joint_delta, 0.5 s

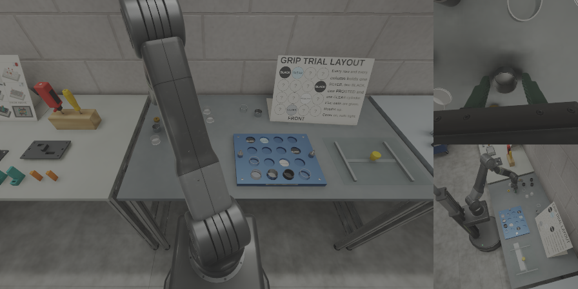R joints -25 47 88 0 45 24, 544 149 25, 0 0 -100, 0 -100 0, 52. Torso joints 451. Base. Head 0 49. Camera -90 1 670, 66 0 -75, 0 -100 0

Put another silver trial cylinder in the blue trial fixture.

R499500499500501501479 B500500500 E499500
